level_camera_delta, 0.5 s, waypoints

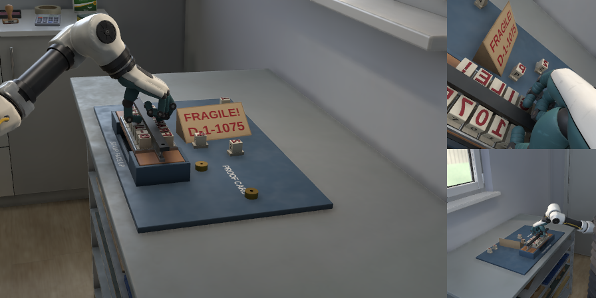R -133 469 1156, 0 100 1, 95 0 30, 15, tips 17 26 106, 17 69 107, 7 43 74, -10 41 65, -21 39 59. Base. Camera 548, 2 41 91, 100 -5 0

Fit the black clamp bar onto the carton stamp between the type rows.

R507485481500500500502t500499500i499501501m500500500r500499500l500500500 B500500500
